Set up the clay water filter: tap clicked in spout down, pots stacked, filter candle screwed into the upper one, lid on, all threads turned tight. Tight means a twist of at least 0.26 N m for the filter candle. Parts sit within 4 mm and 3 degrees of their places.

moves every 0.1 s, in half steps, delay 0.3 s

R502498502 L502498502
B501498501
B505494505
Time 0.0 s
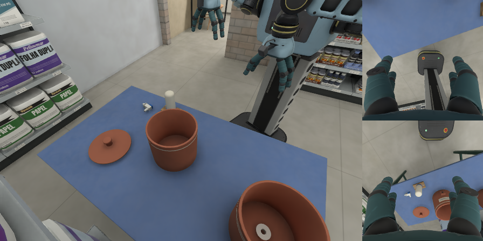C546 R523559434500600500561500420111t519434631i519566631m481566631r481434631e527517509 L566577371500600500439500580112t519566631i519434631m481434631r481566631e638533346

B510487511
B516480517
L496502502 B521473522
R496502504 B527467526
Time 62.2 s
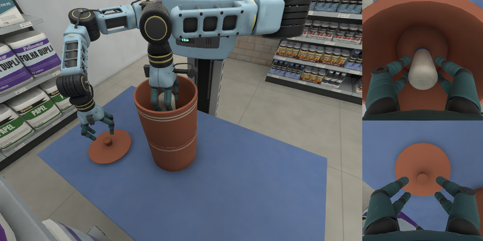C546 R413623357500600500592500539051t519466631i519534631m481534631r481466631e403546430 L484581347500600499480499402044t519530631i519470630m481470631r481530631e559530363

L504498502500364500500
L502500502500364502500
L502500502500366502500
L502500502500392502500
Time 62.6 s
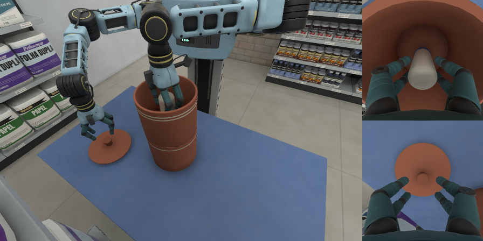C546 R413623357500600500592500539051t519466631i519534631m481534631r481466631e403546430 L484581347500600500562500422044t519530631i519470630m481470631r481530631e559527364

L504498502500434500500
hold
hold
hold
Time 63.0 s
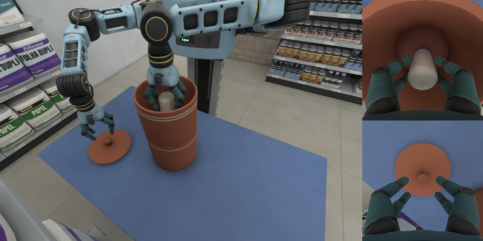C546 R413623357500600500592500539051t519466631i519534631m481534631r481466631e403546430 L484581347499600499599500486044t519530631i519470630m481470631r481530631e559524365

hold
L502500500500504500500t500496500i500504500m500504500r500495500
L502500500500508500500
L502498502500514500500t500496500m500504500
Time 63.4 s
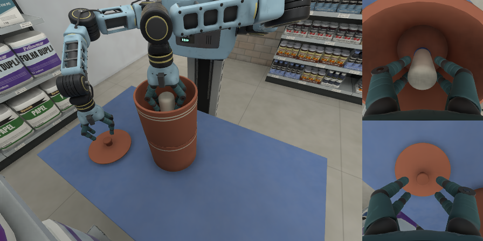C546 R413623357500600500592500539051t519466631i519534631m481534631r481466631e403546430 L484581347500600500600500498044t519530631i519470630m481470631r481530631e559524365

L502498502500522500500t500496500i500504500m500504500r500496500
L504498502500542500500t500496500m500504500r500496500
L504500502500564500500t500496500i500504500m500504500r500496500
L502500502500594500500t500501500i500501500m500501500r500499500
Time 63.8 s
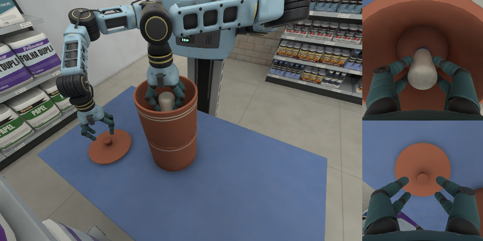C546 R413623357500600500592500539051t519466631i519534631m481534631r481466631e403546430 L484581347500600500600500493036t519526631i519474631m481474631r481526631e559524365

L502500502500618500500t500489497i500520494m500519494r500481494
L502500502500632500500t500477490i500536483m500536482r500464482
L502500502500638500500t500469484i500545472m500545472r500454471
L504498502498640500500
